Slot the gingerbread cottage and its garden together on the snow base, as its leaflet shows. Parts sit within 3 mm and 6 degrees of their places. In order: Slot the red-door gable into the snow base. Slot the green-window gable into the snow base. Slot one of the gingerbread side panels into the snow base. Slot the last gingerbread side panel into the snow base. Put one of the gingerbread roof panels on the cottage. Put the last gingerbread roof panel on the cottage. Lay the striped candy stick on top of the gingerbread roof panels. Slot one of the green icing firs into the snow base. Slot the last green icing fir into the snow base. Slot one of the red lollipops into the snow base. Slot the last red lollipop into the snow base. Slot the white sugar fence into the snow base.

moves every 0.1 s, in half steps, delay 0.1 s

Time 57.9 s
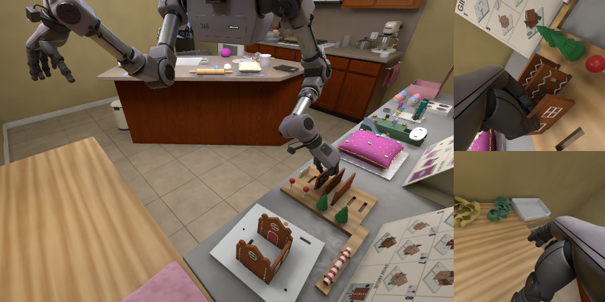C534 R380539404498600491403500526096t515488623i526605624m505606625r484606622l460602603e441548445 L596634410529592526434500575006t514466625i521446626m505446626r489460566l473463559e597559486

L500482500t503476491i499511496m500507495r500500498l500500498
L501472498t504465484i499517493m500512492r500500497
L502468501t505465482i498519491m500515491l500500497
L500476500t505466484i498520491r500500497
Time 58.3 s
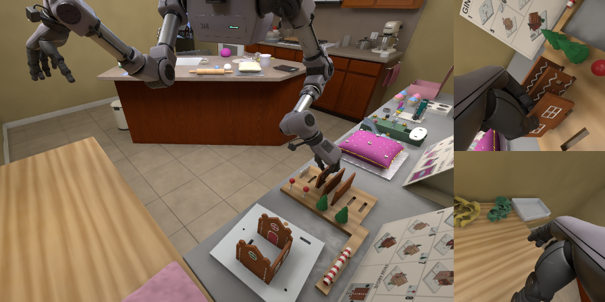C534 R380539404498600491403500526096t515488623i526605624m505606625r484606622l460602603e441548445 L596629409529592525434500575002t514463624i521446626m505446625r489460563l473462557e599557486

Lt505467484r500500497l500500498
Ll500500498
Lr500500497l500500498
L498498499
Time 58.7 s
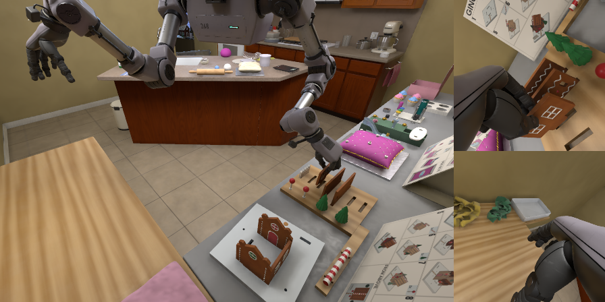C534 R380539404498600491403500526096t515488623i526605624m505606625r484606622l460602603e441548445 L596627410529592526434500575002t514463624i521446626m505446625r489460560l473462555e601556486

L491484495499502502500r500499497l500499498
L480466491496504503500
L459456480493508508500
L436454467493510512500i498520490r500499499l500499498
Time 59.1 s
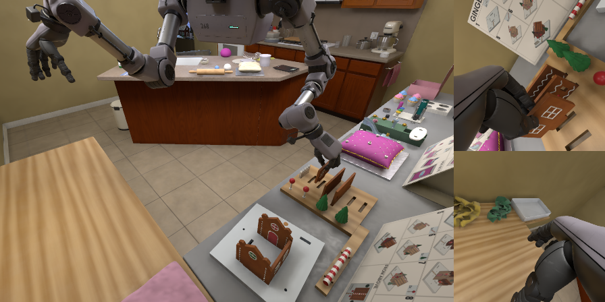C534 R380539404498600491403500526096t515488623i526605624m505606625r484606622l460602603e441548445 L593623408528593523435500576002t514463624i521446626m505446625r488459557l473462553e601556486

L422452455496510516500
L420458451498510517500
L418462446499508515500
L419468444501506514500
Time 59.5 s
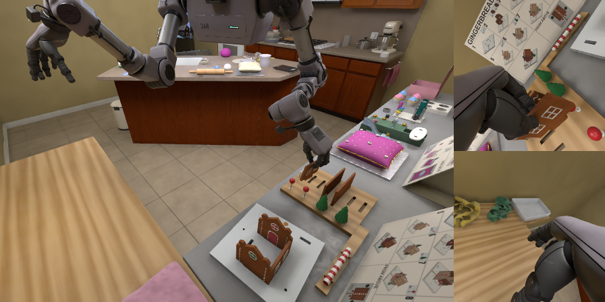C534 R380539404498600491403500526096t515488623i526605624m505606625r484606622l460602603e442548445 L576613398518597518442496581002t514463624i521446626m505446625r488458556l472461551e593563483

L417472439503504515500
L420476438504502514500
L418480437505500512500
L416484433506498510500
